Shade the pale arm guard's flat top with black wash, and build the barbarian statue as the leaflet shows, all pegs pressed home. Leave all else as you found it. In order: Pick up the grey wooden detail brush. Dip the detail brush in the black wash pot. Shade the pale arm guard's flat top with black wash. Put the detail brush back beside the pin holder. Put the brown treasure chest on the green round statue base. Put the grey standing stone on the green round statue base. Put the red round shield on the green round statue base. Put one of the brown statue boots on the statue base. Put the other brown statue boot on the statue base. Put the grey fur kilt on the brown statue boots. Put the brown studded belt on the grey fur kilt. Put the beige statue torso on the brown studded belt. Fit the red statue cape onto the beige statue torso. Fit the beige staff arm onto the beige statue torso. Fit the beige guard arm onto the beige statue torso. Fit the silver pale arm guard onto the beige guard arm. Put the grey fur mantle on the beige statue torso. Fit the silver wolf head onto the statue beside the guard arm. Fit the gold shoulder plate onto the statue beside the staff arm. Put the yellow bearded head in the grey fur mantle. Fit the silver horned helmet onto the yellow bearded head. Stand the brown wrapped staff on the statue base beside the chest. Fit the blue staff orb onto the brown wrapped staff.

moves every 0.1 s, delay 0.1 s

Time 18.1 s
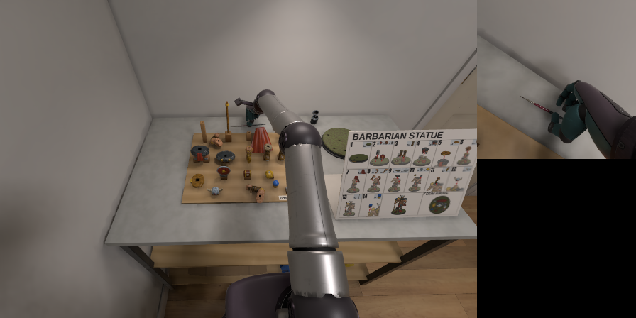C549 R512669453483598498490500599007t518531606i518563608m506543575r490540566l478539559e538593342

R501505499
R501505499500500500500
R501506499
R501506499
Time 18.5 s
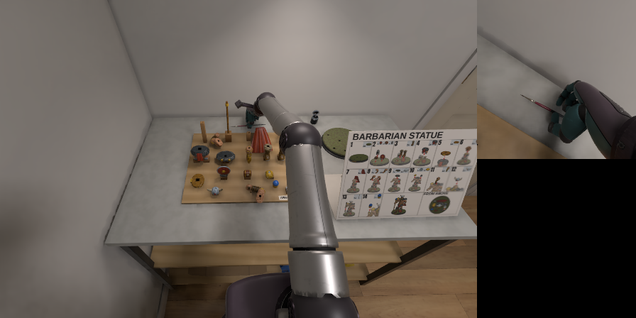C549 R512671453482598499490500600007t518531606i518563608m506543575r490540566l478539559e538594343

R501506499
R500505499
R500504498
R500503498
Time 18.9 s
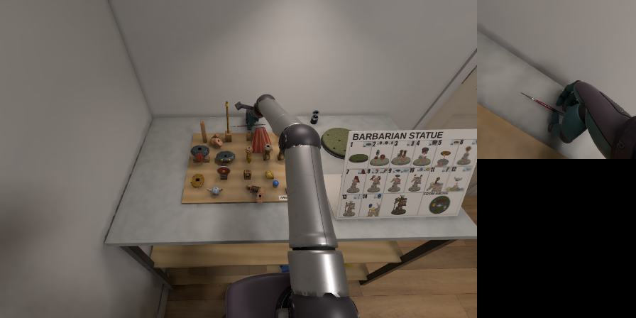C549 R512672453482598499490500600007t518531606i518563608m506543575r490540566l478539559e538595343

R501502498
R501503499
R501499499
hold
Rt500500501
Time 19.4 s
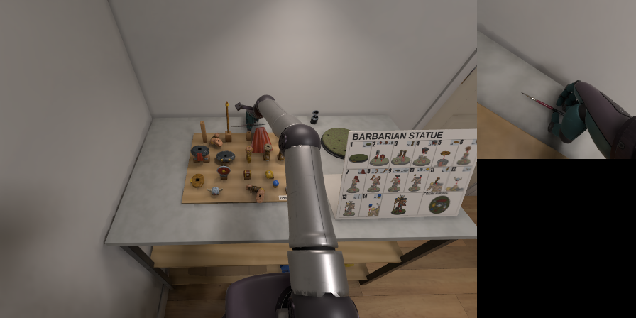C549 R512672454482598499490500600007t518531606i518563608m506543575r490540566l478539559e538595343

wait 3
Rt500505500i501495500
R500500499
R500501499i501495500
Ri500495500
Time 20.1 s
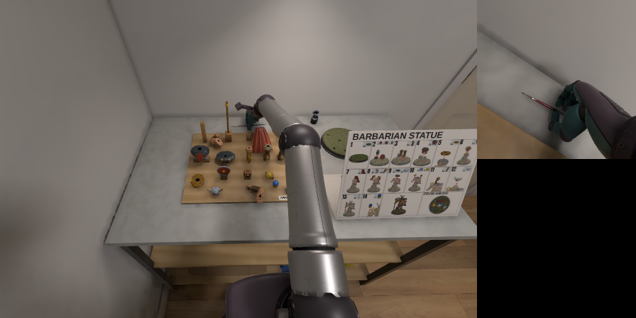C549 R512672453482598499490500600001t518535606i519559608m506543574r490540566l478539559e538595343

Ri500495500
R500502498t500501500i500495500
Rt500497500i500499500
Rt500500499i500498499m500500498r500501499l501500499
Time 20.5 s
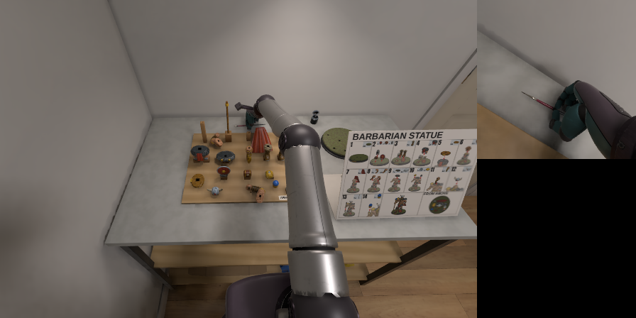C549 R512672454482598499490499600000t518537606i519554608m506543574r490540566l478539559e538595343

Rm500500497r500500497l501501498
Rm500500497l501500497
Rt500501500m500500497r500500497
Rm500500497l500500498
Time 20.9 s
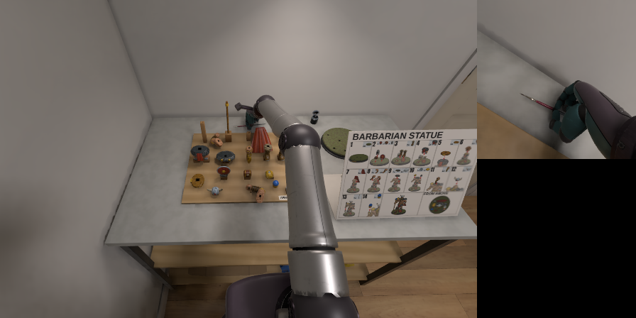C549 R512673453482598499490499600000t518536605i519553607m506543571r490540563l479539557e538595343

R500502499r500501498
Rl500501499
hold
hold
R500497498
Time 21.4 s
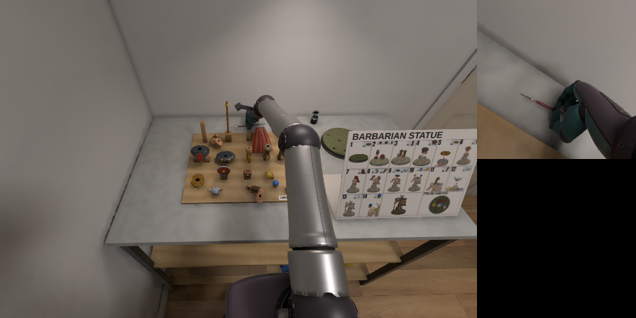C549 R512673454482598499490499600000t518536605i519553607m506543569r490541561l479540555e538595343

R500491498
R500483498
R500475499501501499500t500502500i500498500m500501499
R503472498502502497500
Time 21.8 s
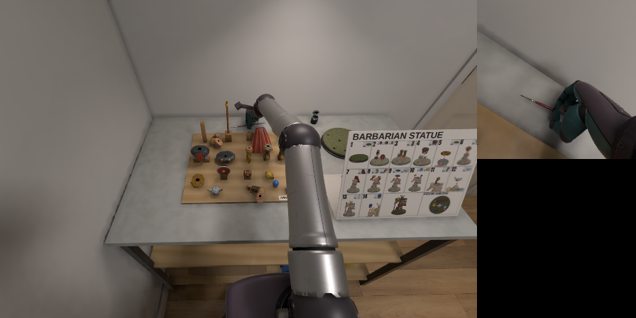C549 R511670453482598499490500600000t518536605i519553607m506543569r490541561l479540555e538593342

R506473497502503495500
R517476496503504492500t500502499i500497498
R530481496504505490500
R545483495505506488500t500503499
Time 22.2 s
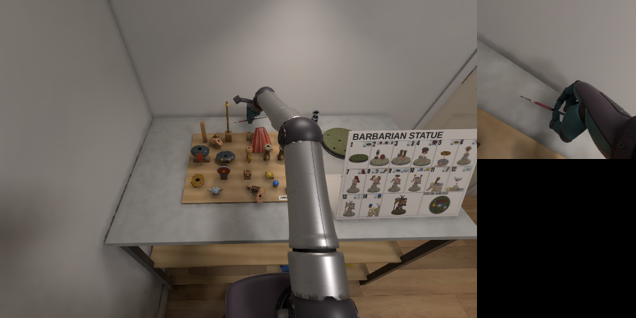C549 R516661453490600503495497600000t518537606i519553608m506544568r490541561l479540555e536585339

R555483494505507486500
R561481494505508485500
R564480494505508484500
R564480494505508483500
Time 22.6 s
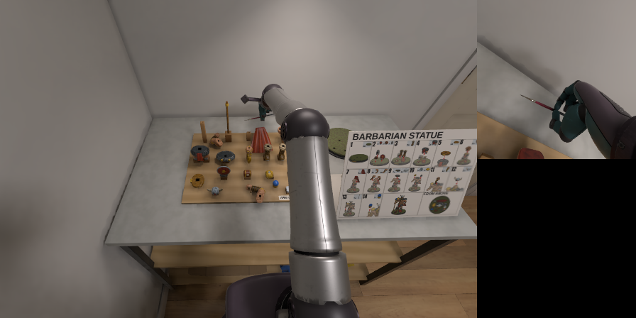C549 R533656451505600508501492600000t518537606i519553608m506544568r490541561l479540555e536576335

R565481494505508482500
R564481495504508482500
R564481495504508482500
R564481495504508483500
